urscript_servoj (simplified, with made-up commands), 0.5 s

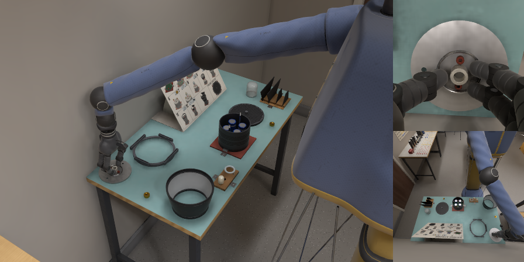R joints 72 -7 -111 31 -65 5 43, 921 89 796, 0 -1 -100, 1 100 -1, 25, tips 0 -25 177, 15 23 178, -15 23 178. Torso joints 916. Base. Camera -35 996 2070, 40 -65 -65, -85 -52 0
servoj([1.2488, -0.1307, -1.9295, 0.5402, -1.1337, 0.0804, 0.7574])
rq_move(213)
set_thumb([0.000, -0.025, 0.177])
set_index([0.015, 0.023, 0.178])
set_middle([-0.015, 0.023, 0.178])
set_torso([0.916])
set_base([0.000, 0.000, 0.0000])

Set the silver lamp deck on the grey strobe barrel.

servoj([1.2443, -0.1310, -1.9309, 0.5367, -1.1269, 0.0769, 0.7548])
rq_move(221)
set_thumb([0.000, -0.020, 0.176])
set_index([0.015, 0.018, 0.178])
set_middle([-0.015, 0.019, 0.178])
set_base([0.000, 0.000, -0.0005])
